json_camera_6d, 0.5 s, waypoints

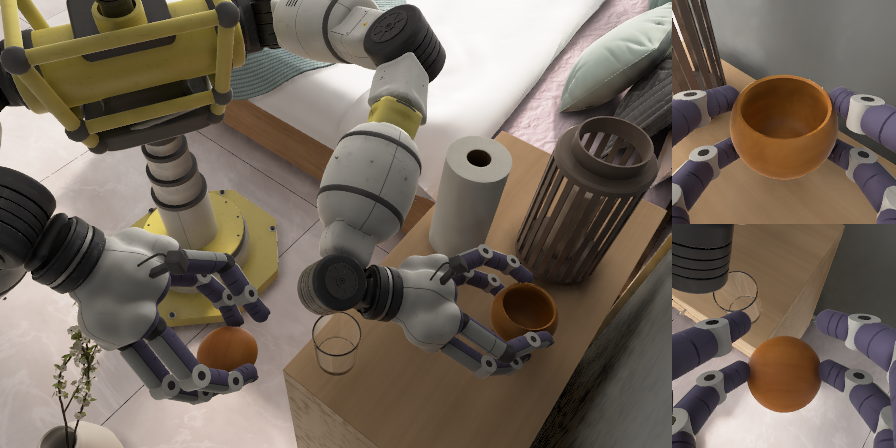R -142 169 788, 64 52 56, -10 79 -61, 64, tips 29 -45 235, 29 45 235, -29 50 235, -29 -50 235. L 306 153 935, 93 18 31, 5 79 -61, 88, tips 30 56 234, 29 -57 234, -29 -55 234, -29 55 234. Camera 927, 0 -61 -79
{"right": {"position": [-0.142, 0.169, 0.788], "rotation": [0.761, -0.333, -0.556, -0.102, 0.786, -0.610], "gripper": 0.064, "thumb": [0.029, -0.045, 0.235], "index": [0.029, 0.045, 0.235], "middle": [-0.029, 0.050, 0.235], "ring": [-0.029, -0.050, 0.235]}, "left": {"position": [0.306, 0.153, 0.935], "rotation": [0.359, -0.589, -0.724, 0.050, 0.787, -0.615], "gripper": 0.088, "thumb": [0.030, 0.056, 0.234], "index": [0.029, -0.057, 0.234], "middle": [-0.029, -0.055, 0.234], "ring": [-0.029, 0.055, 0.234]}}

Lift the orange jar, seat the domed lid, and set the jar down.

{"right": {"position": [-0.111, 0.119, 0.764], "rotation": [0.761, -0.343, -0.550, -0.083, 0.789, -0.608], "gripper": 0.065, "thumb": [0.029, -0.045, 0.235], "index": [0.029, 0.045, 0.235], "middle": [-0.029, -0.002, 0.217], "ring": [-0.029, 0.002, 0.217]}, "left": {"position": [0.234, 0.123, 0.938], "rotation": [0.354, -0.486, -0.799, -0.287, 0.757, -0.587], "gripper": 0.073, "thumb": [0.030, 0.032, 0.229], "index": [0.029, -0.020, 0.226], "middle": [-0.029, -0.020, 0.226], "ring": [-0.029, 0.020, 0.226]}}
